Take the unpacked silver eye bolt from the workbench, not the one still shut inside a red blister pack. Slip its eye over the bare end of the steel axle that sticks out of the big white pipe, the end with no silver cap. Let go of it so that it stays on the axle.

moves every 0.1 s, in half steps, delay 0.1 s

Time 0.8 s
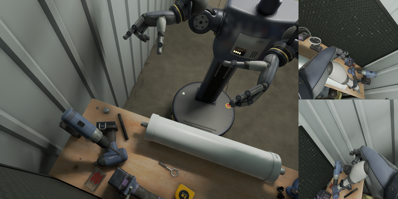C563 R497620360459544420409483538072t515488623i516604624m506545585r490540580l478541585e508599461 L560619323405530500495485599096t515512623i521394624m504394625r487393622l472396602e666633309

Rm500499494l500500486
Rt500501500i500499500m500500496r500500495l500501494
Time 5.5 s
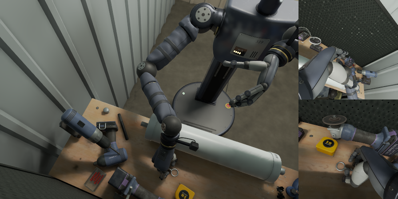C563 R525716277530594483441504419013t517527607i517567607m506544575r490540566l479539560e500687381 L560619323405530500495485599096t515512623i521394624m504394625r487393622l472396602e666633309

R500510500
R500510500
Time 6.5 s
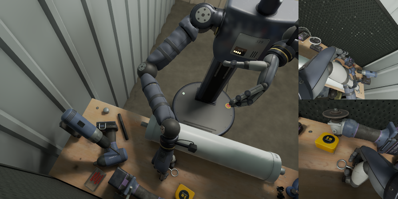C563 R525721277530594483442504419013t517527607i518566607m506544575r490540566l479539560e501689382 L560619323405530500495485599096t515512623i521394624m504394625r487393622l472396602e666633309

R500500500500500500500i499501501
R500500500i499501502
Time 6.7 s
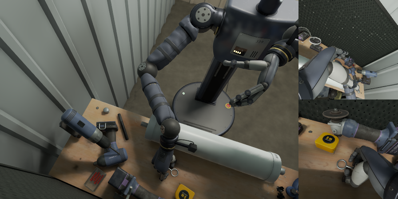C563 R525721277530594482442503419013t517527606i518567607m506544575r490540566l479539560e501689382 L560619324405530500495485599096t515512623i521394624m504394625r487393622l472396602e666633309

hold
hold
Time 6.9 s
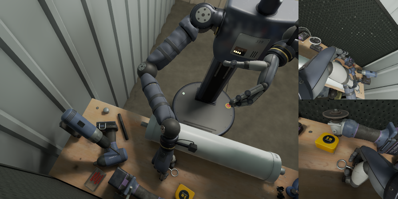C563 R525721277530594483442503419013t517527607i517567607m506544575r490540566l479539560e500689382 L560619323405530500495485599096t515512623i521394624m504394625r487393622l472396602e666633309

hold
hold
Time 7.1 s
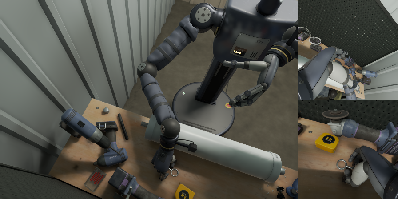C563 R525721277530594482442503419013t517527607i517567608m506544575r490540566l479539560e500689382 L560619323405530500495485599096t515512623i521394624m504394625r487393622l472396602e666633309

R500502500t500503500i500498501
R500500502t500505500i500495500
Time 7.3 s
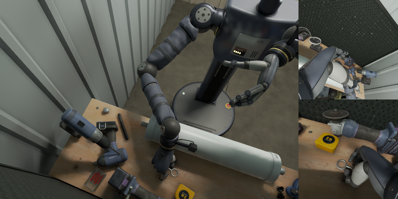C563 R525721277530594482442503419013t517527607i517567608m506544575r490540566l479539560e500689382 L560619323405530500495485599096t515512623i521394624m504394625r487393622l472396602e666633309

Ri501495500
R502500500i501494500
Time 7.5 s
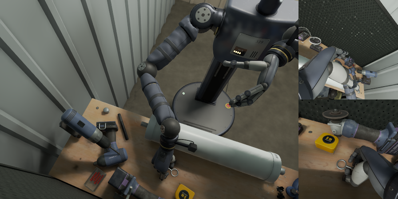C563 R524721277530594483442503419009t517530607i518564608m506544575r490540566l479539560e500689382 L560619323405530500495485599096t515512623i521394624m504394625r487393622l472396602e666633309

Rt500502500i500495500
Ri500495500
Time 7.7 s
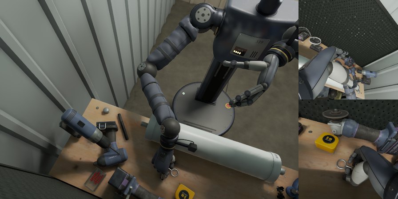C563 R525721277530594483442503419005t517532607i518560608m506544575r490540566l479539560e500689382 L560619323405530500495485599096t515512623i521394624m504394625r487393622l472396602e666633309

R500500500t500502500i500495500
Rt501503500i501495500
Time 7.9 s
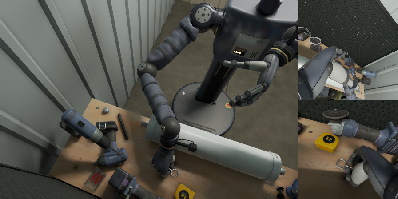C563 R525721277530594483442504419003t517533607i518558608m506544575r490540566l479539560e500689382 L560619323405530500495485599096t515512623i521394624m504394625r487393622l472396602e666633309

Rt501504500i501495500
Ri501495499
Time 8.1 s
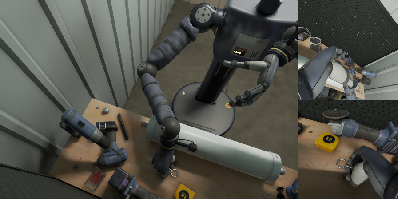C563 R525721277530594483442504419000t518535607i519554608m506544575r490540566l479539560e500689382 L560619323405530500495485599096t515512623i521394624m504394625r487393622l472396602e666633309

Rt500503499
Rt500500499i500498499m500500499
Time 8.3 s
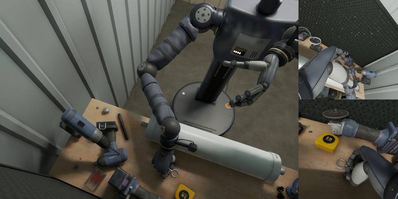C563 R525721277530594483442504419000t518536607i519553608m506544575r490540566l479539560e500689382 L560619323405530500495485599096t515512623i521394624m504394625r487393622l472396602e666633309

Rt500502498i500497498m500500497r500501498l500501498
Rr500500497l501500497
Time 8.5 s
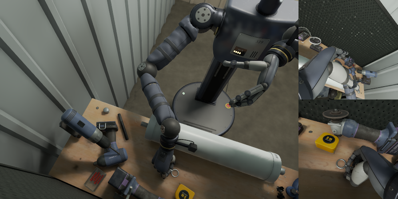C563 R525721277530594483442504419000t518536607i519552608m506544574r490540566l479539560e500689382 L560619323405530500495485599096t515512623i521394624m504394625r487393622l472396602e666633309

R500498500t500503498i500497498m500500497r500500497l501500497
R500494500t500503499m500500497r500500497l501500498
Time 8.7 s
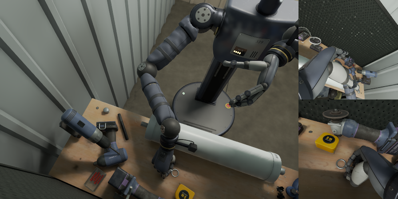C563 R525721277530594483442504419000t518536606i519552608m506544572r490540564l479539557e500689382 L560619323405530500495485599096t515512623i521394624m504394625r487393622l472396602e666633309

R500486498m500500497r500500497l500500498
R498482498m500500497l500500498
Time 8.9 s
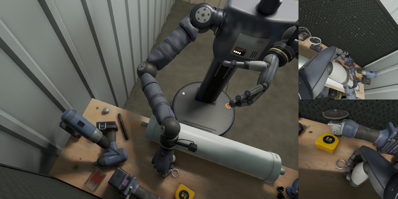C563 R525720277530594483442504419000t518536606i519552608m507544570r490540562l479539556e500689382 L560619323405530500495485599096t515512623i521394624m504394625r487393622l472396602e666633309

R498480500
R498480500m500500498r500501498l500501499
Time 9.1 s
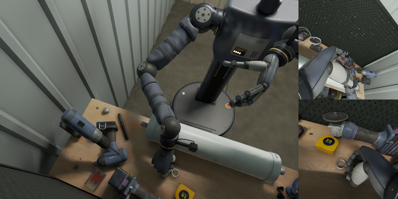C563 R524718277530594483442504419000t518536606i519552608m507544568r490540561l479539555e500688382 L560619323405530500495485599096t515512623i521394624m504394625r487393622l472396602e666633309

R500480498
R500482498
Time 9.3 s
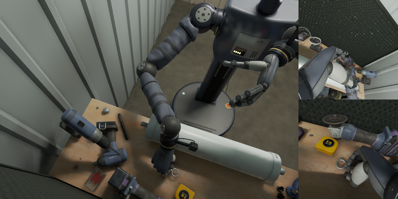C563 R524716277530594483442503419000t518536606i519552608m507544567r490540560l479540554e500687381 L560619323405530500495485599096t515512623i521394624m504394625r487393622l472396602e666633309

R500486500
R500492500
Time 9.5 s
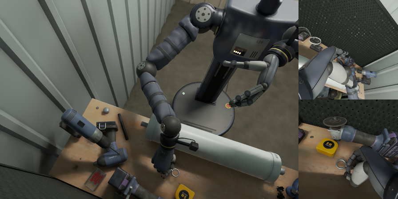C563 R524714277530594483442504419000t518536606i519552608m507544567r491541559l479540554e500686381 L560619323405530500495485599096t515512623i521394624m504394625r487393622l472396602e666633309

Rr499501499l500500499
hold
